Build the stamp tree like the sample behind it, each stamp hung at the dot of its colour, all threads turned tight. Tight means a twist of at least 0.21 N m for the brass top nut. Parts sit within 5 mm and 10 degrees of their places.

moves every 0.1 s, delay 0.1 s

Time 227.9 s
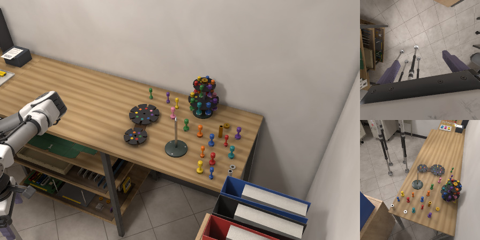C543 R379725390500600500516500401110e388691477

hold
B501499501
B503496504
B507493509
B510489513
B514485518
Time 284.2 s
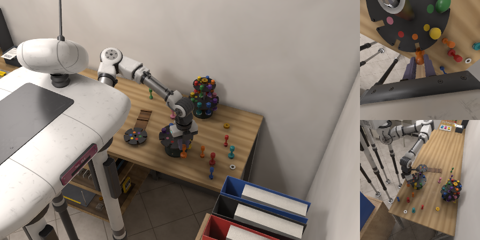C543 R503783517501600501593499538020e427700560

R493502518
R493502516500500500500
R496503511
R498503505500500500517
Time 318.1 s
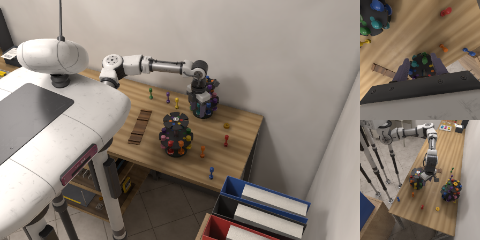C543 R523769557500600500560500420054e436713562

R546538526
R546539526
R546540526e547525484
R545539525e550523479
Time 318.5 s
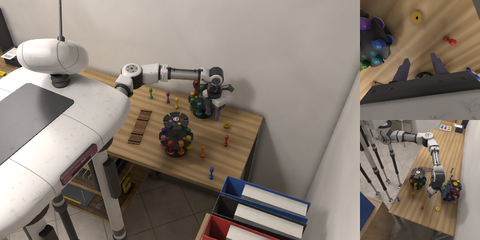C543 R542785568500600499560500420054e455723557

R541535522
R534529518
R520518511
R507507505
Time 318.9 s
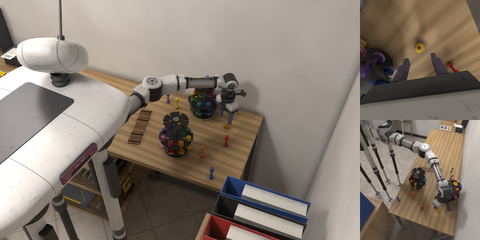C543 R557798576500600499560500420054e473731548

hold
hold
R501512500
R501522500
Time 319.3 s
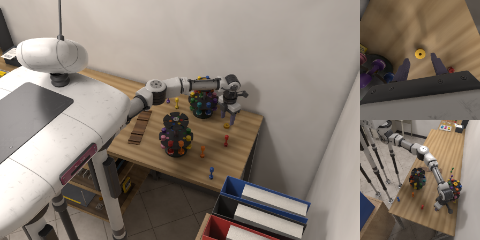C543 R558799576500600500560500420054e473732548

R500525500
R500519501501500499466
R500512500
R500505500
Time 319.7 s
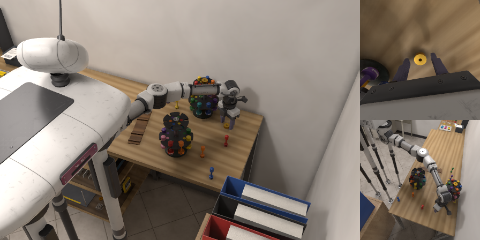C543 R558808576501600501560500420054e473736547

hold
hold
hold
R500500500
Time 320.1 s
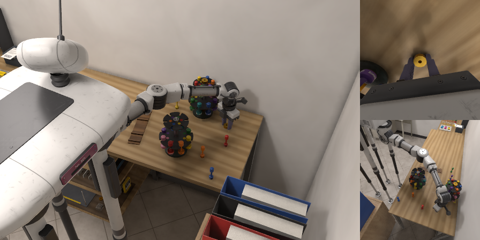C543 R558809577501600501560500420030e473737547

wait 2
R496486497500496500500e493490507
R490471493500490500500e483479514
R479458485500480500500
R469454478499472500500
